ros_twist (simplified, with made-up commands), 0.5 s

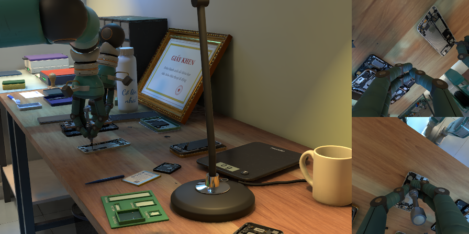R 502 -87 57, 1 0 -100, -55 83 0, 3, tips 0 -9 145, 12 9 146, -12 13 145. L 562 49 56, -29 -12 -95, -70 -65 29, 0, tips 0 6 145, 12 -4 146, -12 -3 146. Base. Camera 172 -1256 391, 43 87 -25, 90 -45 -2

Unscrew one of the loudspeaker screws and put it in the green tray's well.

right_twist: {linear: {x: 0.000, y: 0.000, z: 0.000}, angular: {x: 0.00, y: 0.00, z: 0.00}}
right_gripper: {position: 0.000}
right_thumb: {thumb_x: 0.000, thumb_y: 0.000, thumb_z: 0.000}
right_index: {index_x: 0.000, index_y: 0.000, index_z: 0.000}
right_middle: {middle_x: 0.000, middle_y: 0.000, middle_z: 0.000}
left_twist: {linear: {x: 0.000, y: 0.000, z: 0.000}, angular: {x: 0.00, y: 0.00, z: 0.00}}
left_gripper: {position: 0.000}
left_thumb: {thumb_x: 0.000, thumb_y: 0.000, thumb_z: 0.000}
left_index: {index_x: 0.000, index_y: 0.000, index_z: 0.000}
left_middle: {middle_x: 0.000, middle_y: 0.000, middle_z: 0.000}
cmd_vel: {linear: {x: 0.000, y: 0.000}, angular: {z: 0.000}}
